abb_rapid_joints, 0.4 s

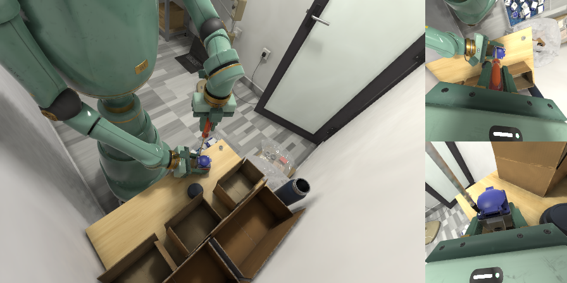R joints 0 -3 -12 64 97 -23 82, 441 -53 769, 75 52 -41, 57 -82 -1, 51. L joints 52 -2 -60 83 96 -139 -114, 412 -46 995, 0 0 -100, 80 59 0, 23. Torso joints 446. Base. Camera 504 -407 1461, -9 57 -82, 88 43 20
T_ROB_R: MoveAbsJ [0.1,-2.9,-11.8,64.4,96.8,-22.7,81.8], vmax, fine, tool0;
T_ROB_R: g_MoveTo 51.3;
T_ROB_L: MoveAbsJ [51.6,-2.5,-60.3,83.3,95.5,-138.8,-114.3], vmax, fine, tool0;
T_ROB_L: g_MoveTo 22.6;
Set_torso [446.2];
Set_base [0.0,0.0,0.0];

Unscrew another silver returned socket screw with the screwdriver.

T_ROB_R: MoveAbsJ [0.3,-3.1,-11.5,63.9,97.1,-22.9,81.4], vmax, fine, tool0;
T_ROB_R: g_MoveTo 41.5;
T_ROB_L: MoveAbsJ [50.7,-2.7,-60.2,82.3,93.4,-137.4,-116.0], vmax, fine, tool0;
T_ROB_L: g_MoveTo 0.0;
